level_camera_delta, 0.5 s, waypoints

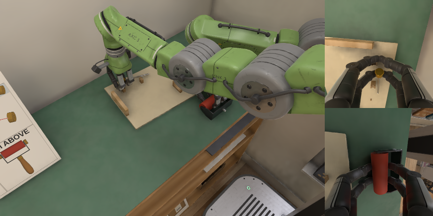R 184 687 559, 25 93 -27, 60 -37 -71, 31, tips 18 -21 145, 18 26 147, -18 27 147, -18 -21 145. L -137 676 618, 0 100 0, -64 0 77, 0, tips 18 5 144, 18 -5 144, -18 -3 143, -18 6 143. Base. Camera 712, 1 80 60, 100 -1 0

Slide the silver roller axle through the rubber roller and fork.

R500500500500500500485t500518493i499472490m499470488r499528487 L500501501500500500500t500501501i500499501m500494501r500504501 B500500500
